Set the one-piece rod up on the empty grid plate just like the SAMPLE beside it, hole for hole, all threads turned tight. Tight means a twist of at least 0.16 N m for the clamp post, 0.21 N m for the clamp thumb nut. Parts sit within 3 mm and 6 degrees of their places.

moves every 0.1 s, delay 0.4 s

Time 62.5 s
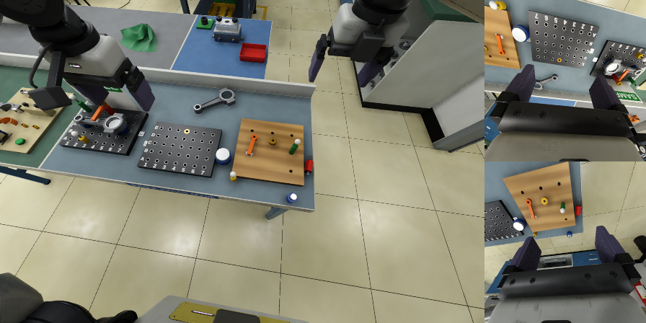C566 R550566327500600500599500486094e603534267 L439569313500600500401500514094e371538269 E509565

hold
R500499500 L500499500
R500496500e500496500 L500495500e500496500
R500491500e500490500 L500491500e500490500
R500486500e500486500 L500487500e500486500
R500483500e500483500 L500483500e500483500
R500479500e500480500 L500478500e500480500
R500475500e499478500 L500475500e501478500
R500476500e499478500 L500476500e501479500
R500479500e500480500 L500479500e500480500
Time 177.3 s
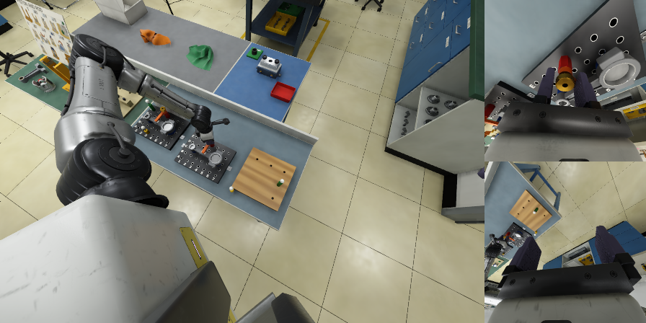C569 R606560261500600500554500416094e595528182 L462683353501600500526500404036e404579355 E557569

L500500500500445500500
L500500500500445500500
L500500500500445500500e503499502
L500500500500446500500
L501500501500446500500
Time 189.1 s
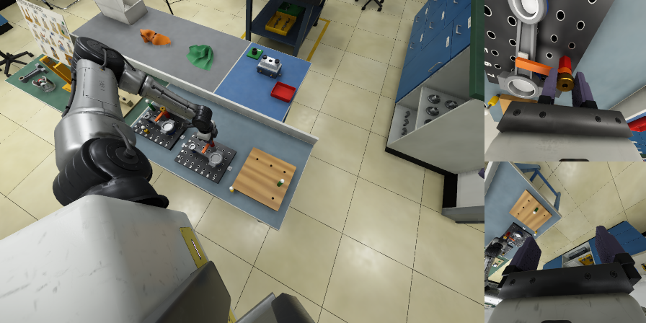C569 R606560261500600500554500416094e595528182 L461684353498600500538500592028e404580354 E557569

L502501499500555500500
L501501499500555500500
L501501499500554500500
L501501499500555500500
L501501499500555500500
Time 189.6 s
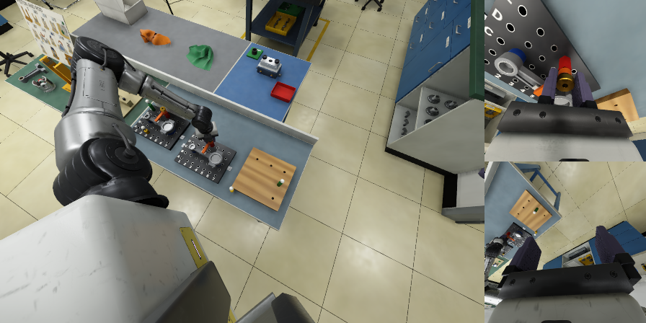C569 R606560261500600500554500416094e595528182 L461684354499600501599500516028e404580354 E557569

L501501499500554500500
L500501499500554500500
L500501499500543500500
L500501499500521500500
hold
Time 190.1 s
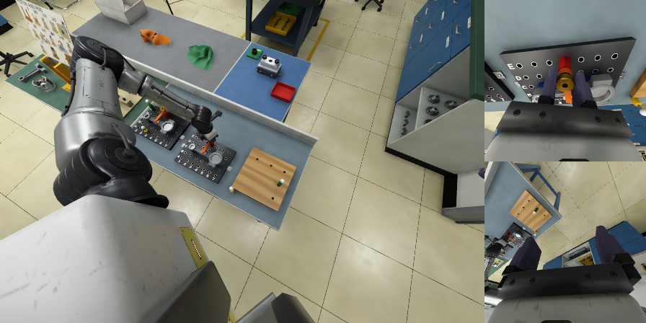C569 R606560261500600500554500416094e595528182 L462684353501600501564500423028e403580354 E557569

hold
L500500500500500500510
L500500500500500500508
hold
hold
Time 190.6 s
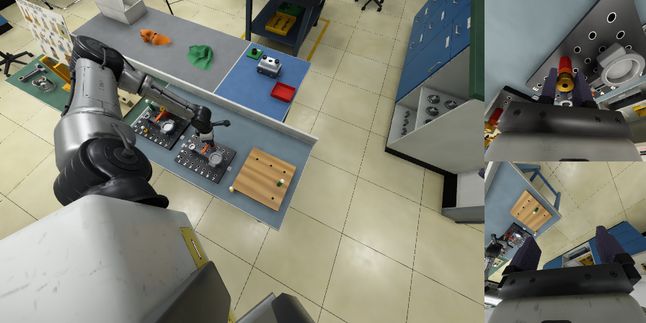C569 R606560261500600500554500416094e595528182 L462684353501600500510500401028e403580354 E557569

L500500500500496500500
L500500500500477500500
L500500500500456500500
L500500500500447500500
L500500500500445500500
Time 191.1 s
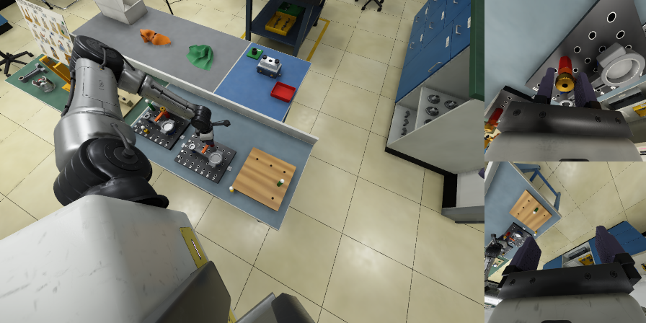C569 R606560261500600500554500416094e595528182 L462684353501600500511500401036e403579354 E557569

L500500500500445500500
L500500499500445500500
L500501499500445500500
L500500500500445500500e503498502
L500500500500445500500
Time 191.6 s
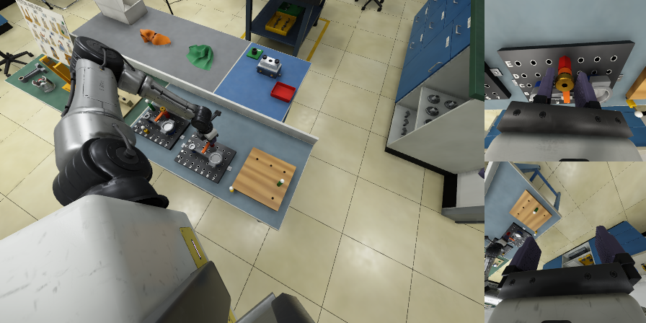C569 R606560261500600500554500416094e595528182 L462684353501600501582500442036e403580354 E557569

L501499501500446500500
L499501500500446500500
L500500500500445500500
L500500500500445500500
L500500500500445500500
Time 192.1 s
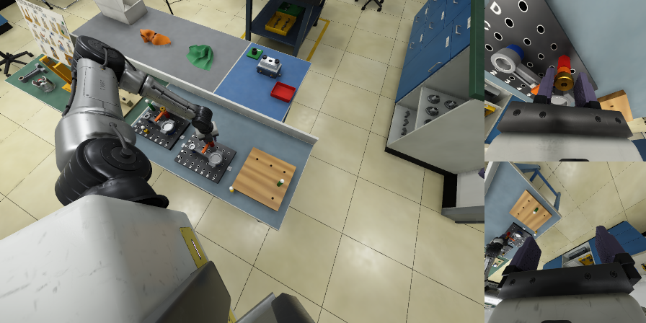C569 R606560262500600500554500416094e595528182 L462684353499600501592500540036e404580355 E557569

L500500500500446500500
L500500500500445500500
L500500500500445500500
L500500500500446499500
L500500500500445500500
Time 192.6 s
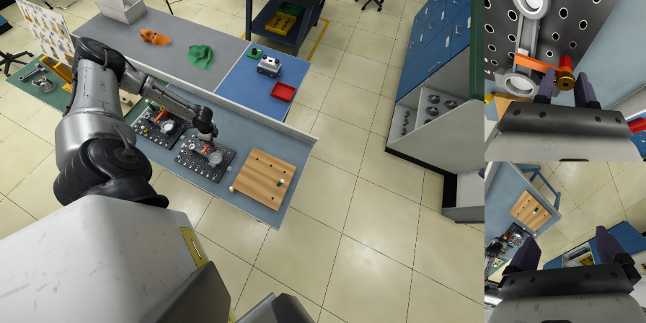C569 R606560261500600500554500416094e595528182 L462684353498600500513500599036e404580354 E557569

L500500500500445500500
L500500500500445500500
L500500500500445500500
L500500501500445500500
L500500500500446500500
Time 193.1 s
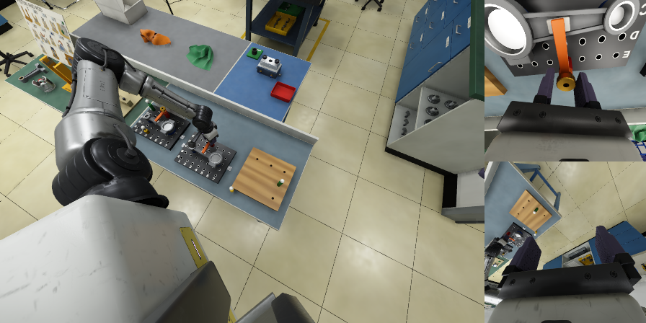C569 R606560261500600500554500416094e595528182 L462684353499600499422500562036e403581354 E557569

L500500500500445500500
L500500500500445500500
L500500500500445500500
L500500500500449500464
L500500500500468500500
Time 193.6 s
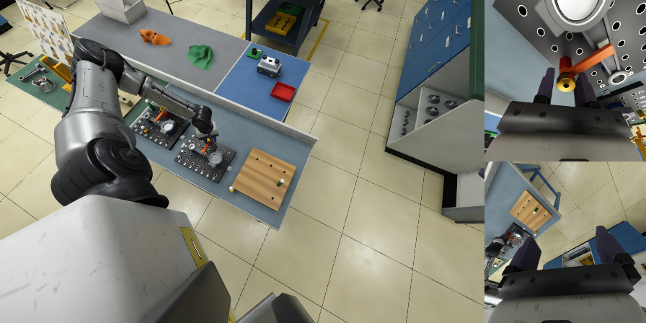C569 R606560261500600500554500416094e595528182 L462684353500600499406500466036e403581354 E557569

L500500500501489500500
hold
L500500500500500500500
hold
L500500500500504500500
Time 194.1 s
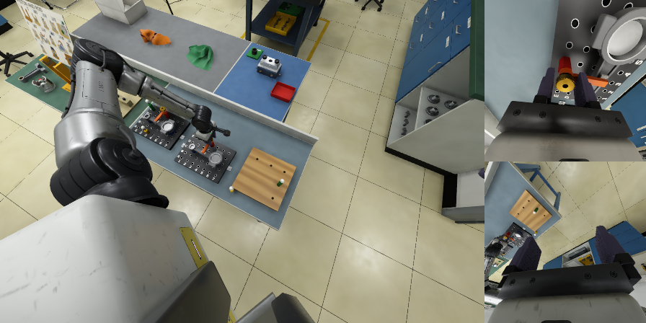C569 R606560261500600500554500416094e595528182 L462684353501600499459500409034e403581354 E557569

L500500500500524500500
L500500500500546500500
L500500501500556500500
L500500501500558500500
L501500501500558500500
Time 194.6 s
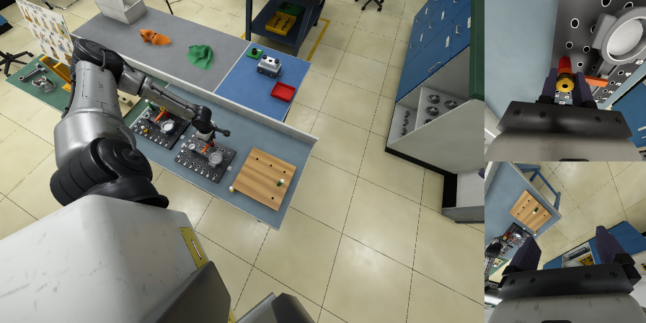C569 R606560261500600500554500416094e595528182 L462684353501600500453500411028e402581354 E557569

L501500501500558500500
L501500501500558500500
L501500501500558500500
L502500501500558500500
L502500501500558500500
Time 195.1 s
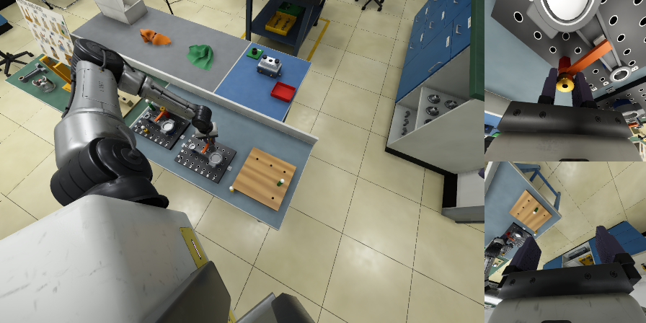C569 R606560261500600500554500416094e595528182 L461684353500600499400500496028e403581354 E557569

L502500501500558500500e504499502
L503500501500559500500
L503500500500558500500
L503500500500558500500
L503500500500559500500
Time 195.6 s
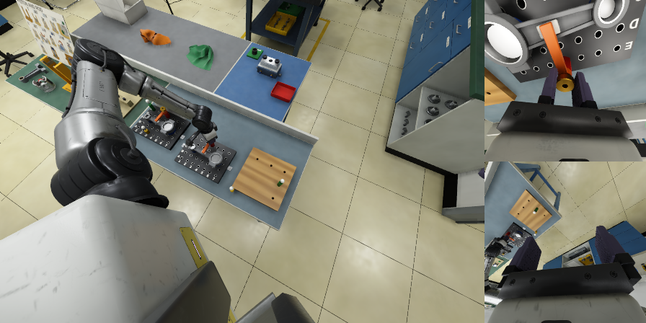C569 R606560261500600500554500416094e595528182 L461684353499600499450500587028e403581354 E557569

L503500499500558499500
L503500499500559499500
L503500499500558500500
L503500499500558500500
L502500498499558500500
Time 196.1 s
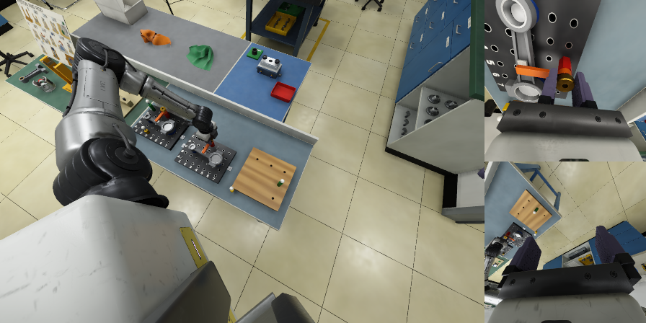C569 R606560261500600500554500416094e595528182 L461684353498600501554500584028e404581354 E557569

L502500498499559500500
L501500498500558500500
L501500498500558500500
L501500498499558500500
L501500498499558500500
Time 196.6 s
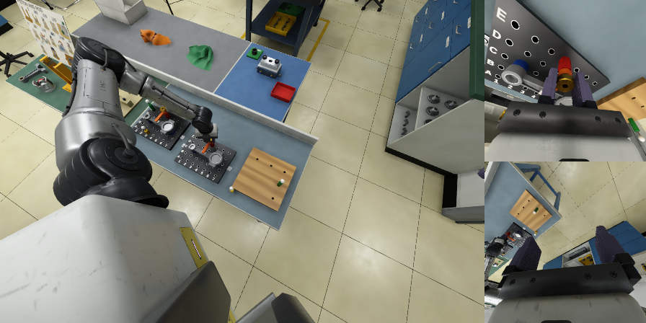C569 R606560261500600500554500416094e595528182 L461684354500600501600501492028e404580354 E557569

L500500499500555500500
L500500499500535500500
hold
hold
hold
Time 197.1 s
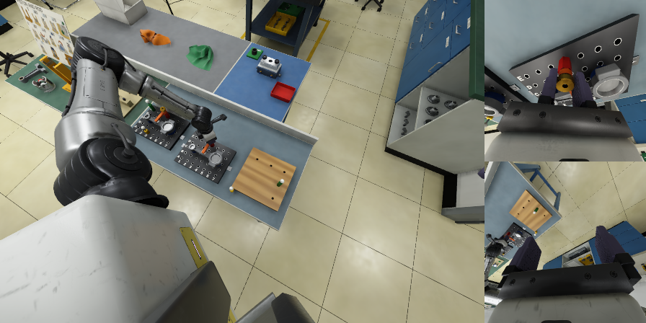C569 R606560261500600500554500416094e595528182 L462684353501600501539500408028e404580354 E557569

L500500499500500500510
L500500499500500500508
hold
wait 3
L500500501500488500500
L500500500500465500500
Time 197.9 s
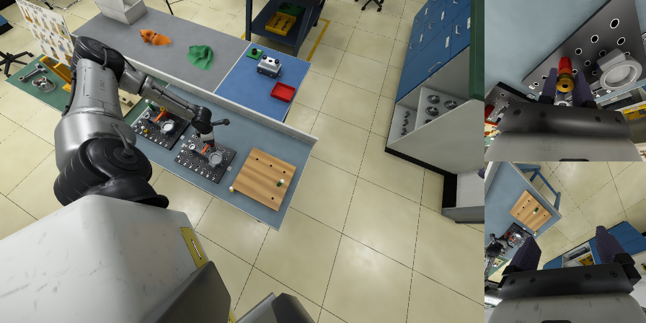C569 R606560261500600500554500416094e595528182 L462684353501600500520500402030e404580354 E557569

L500500500500450500500
L500500500500445500500
L500500500500444500500
L500500500500444500500
L500500500500444500500
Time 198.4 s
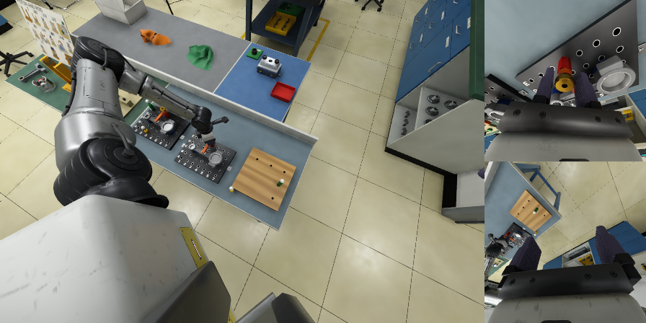C569 R606560261500600500554500416094e595528182 L462684353501600501542500409037e404580354 E557569

L500500500500444500500
L500500500500444500500
L500500500500444500500e501499501
L500500500500444500500
L501499501500444500500
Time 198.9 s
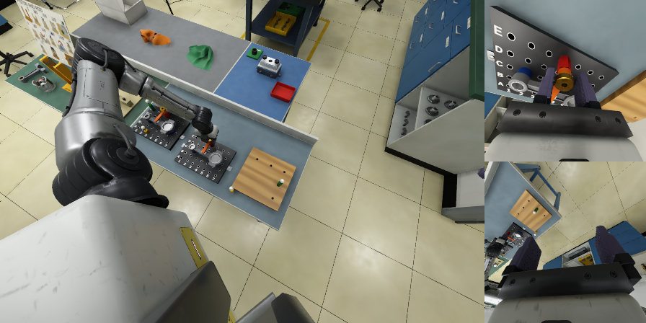C569 R606560261500600500554500416094e595528182 L462685353500600501600500491036e403581354 E557569

L500500500500444500500
L500500500500444500500
L500500500500445500500
L500500500500445500500
L499500500500444500500
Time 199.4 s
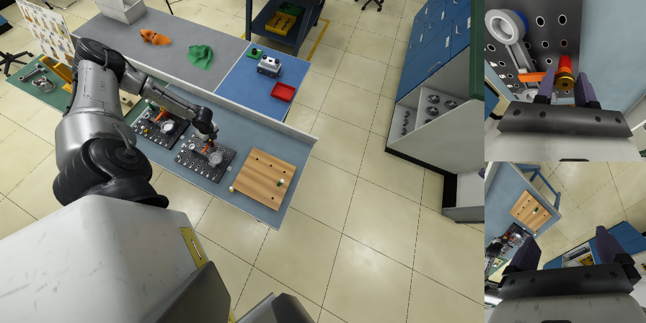C569 R606560261500600500554500416094e595528182 L462684353499600500558500582036e404581354 E557569

L500500500500444500500
L500500500500444500500
L500500500500445500500
L500500500500457500464
L500500500500479500500
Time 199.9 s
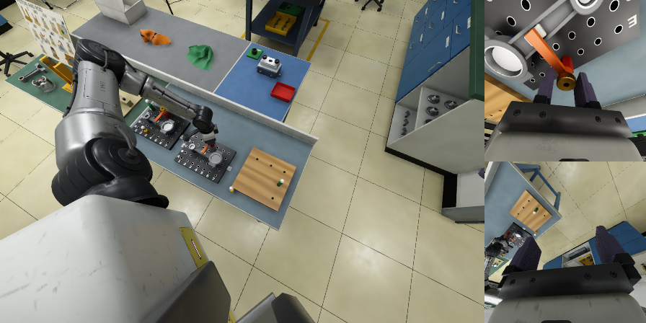C569 R606560261500600500554500416094e595528182 L462684353499600499458500591036e403581354 E557569

hold
hold
hold
hold
L502500500500513499500
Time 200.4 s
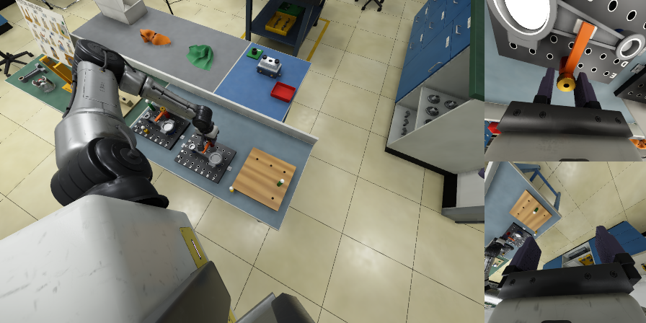C569 R606560261500600500554500416094e595528182 L462684353499600499405500532036e403581354 E557569

L502500500500535499500
L502500500500551500500
L502500500500557500500
L502500500500558500500
L502500500500557500500
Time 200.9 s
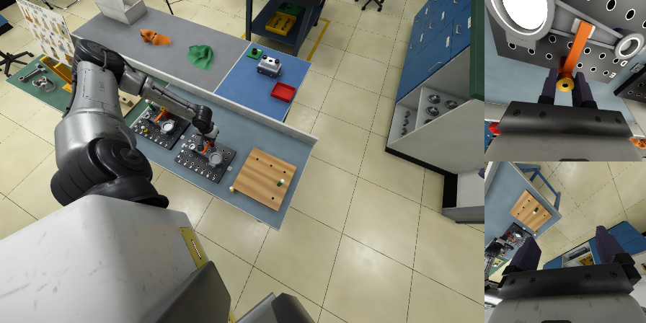C569 R606560261500600500554500416094e595528182 L461684353499600499408500539028e403581354 E557569

L502500500500558500500e503498502
L502500500500558500500
L502500500500558500500
L502500500500558500500
L502500500500558500500
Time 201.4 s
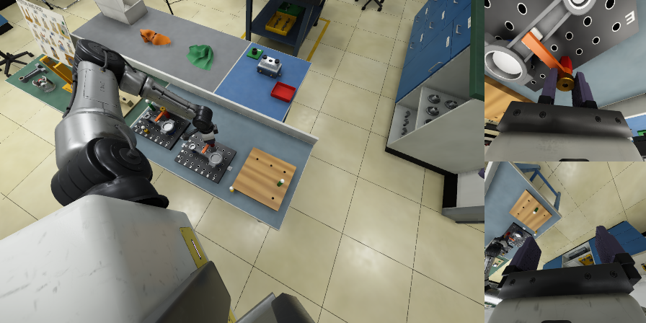C569 R606560261500600500554500416094e595528182 L461684353498600500483500599028e403581354 E557569

L502500500500557500500
L502500500500557500500
L502500500500558500500
L502500500500554500500
L502500500500546500500
